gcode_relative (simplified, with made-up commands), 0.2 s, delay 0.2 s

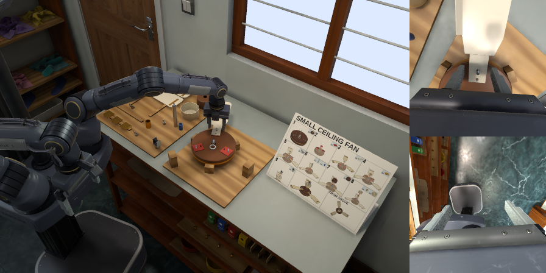R 395 -207 400, 0 0 -100, 0 -100 0, 110. L 519 502 103, -1 5 -100, 98 21 0, 54. Base. Camera 948 -627 1201, -29 66 -69, 92 39 -1

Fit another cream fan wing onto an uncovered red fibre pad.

T2 G91 G1 X-42.0 Y20.9 Z4.0 A-0.4 B-0.3 C3.3 S53.7
